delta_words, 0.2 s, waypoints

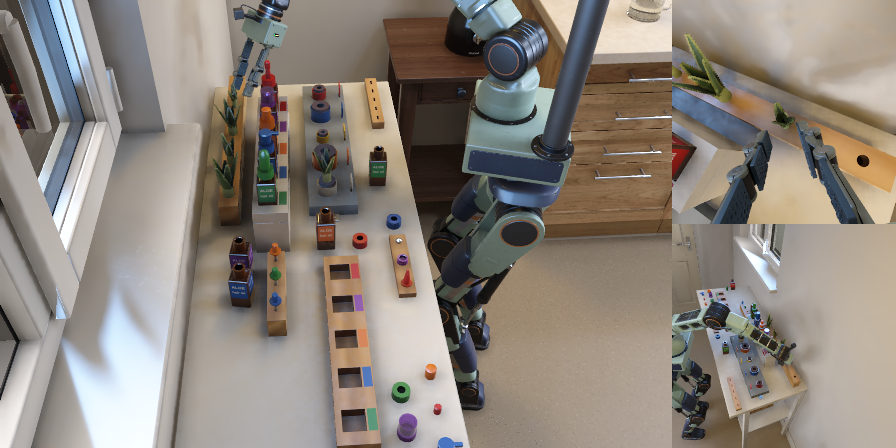R -236 953 1503, -38 85 -37, -69 0 73, 36. Base. Camera 1067, 0 69 72, 100 0 0

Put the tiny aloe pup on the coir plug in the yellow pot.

R left 7 down 15 near 5 tipaway 1
